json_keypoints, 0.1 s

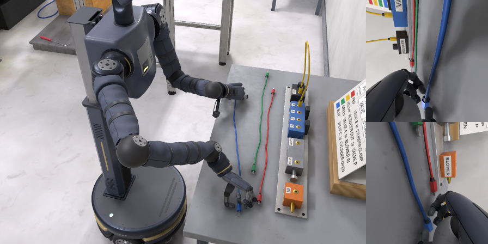R 577 -393 1, 13 -66 -74, 98 19 0, 16, tips 17 25 106, 17 69 108, 6 43 74, -10 40 66, -21 39 59. L 456 216 2, -15 75 -64, -98 -19 0, 15, tips 17 -26 106, 17 -69 107, 6 -43 74, -10 -40 66, -21 -40 59. Base. Camera 596 -1118 1057, -21 71 -68, 96 27 -1
{"right": {"points": [561.2, -313.7, 89.7, 559.2, -396.2, 0.7, 594.3, -389.4, 0.8], "thumb": [16.8, 25.3, 106.1], "index": [17.0, 68.8, 107.6], "middle": [6.2, 43.3, 74.3], "ring": [-9.5, 39.7, 65.9], "little": [-21.0, 38.7, 59.2]}, "left": {"points": [473.3, 125.6, 78.9, 438.6, 212.6, 1.8, 473.0, 219.3, 1.9], "thumb": [16.7, -25.9, 105.8], "index": [17.2, -68.5, 107.3], "middle": [6.3, -43.4, 74.0], "ring": [-10.0, -40.0, 65.9], "little": [-21.1, -39.6, 59.3]}, "base": [0.0, 0.0, 0.000]}

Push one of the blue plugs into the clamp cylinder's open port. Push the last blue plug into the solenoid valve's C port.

{"right": {"points": [561.0, -313.8, 87.2, 561.9, -395.7, -1.7, 590.4, -390.1, -1.8], "thumb": [17.8, 30.3, 106.0], "index": [18.0, 63.8, 107.6], "middle": [6.3, 43.6, 74.0], "little": [-20.7, 38.7, 58.7]}, "left": {"points": [473.7, 125.6, 78.5, 441.8, 213.1, 1.4, 470.5, 218.8, 1.5], "thumb": [17.8, -29.9, 106.8], "index": [18.2, -64.5, 108.4], "middle": [6.3, -43.6, 73.8], "ring": [-10.1, -39.8, 65.2], "little": [-21.7, -39.6, 58.8]}}
